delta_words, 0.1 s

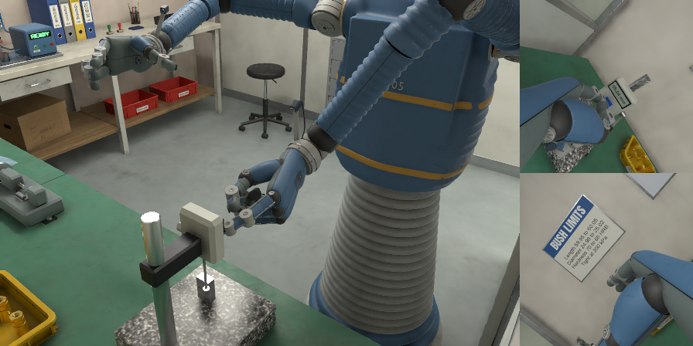R -315 309 1081, 45 8 -89, -88 -11 -46, 154, tips 26 -17 196, 37 167 199, 7 168 200, -22 168 194. L -91 532 799, -96 24 -11, -17 -24 96, 0, tips 56 -124 151, 50 -175 193, 9 -65 103, -19 -60 95. Camera 773, 0 50 87, 100 0 0

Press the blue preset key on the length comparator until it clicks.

R near 2 tipaway 0 L right 19 up 1 away 23 cw 1t500500500i501495498m500500500r500500500
